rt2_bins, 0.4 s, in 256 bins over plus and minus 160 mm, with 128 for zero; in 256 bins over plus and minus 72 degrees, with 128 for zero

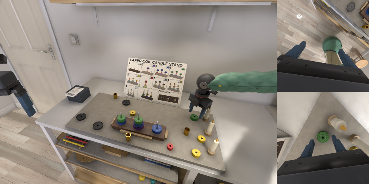R 701 -361 62, 0 0 -100, -87 -50 0, 59. L 447 363 327, 0 0 -100, 0 -100 0, 110. Camera 149 -3 585, 83 -3 -55, -4 -100 0

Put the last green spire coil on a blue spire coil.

0 128 128 118 128 128 128 119 128 128 128 128 128 128 0
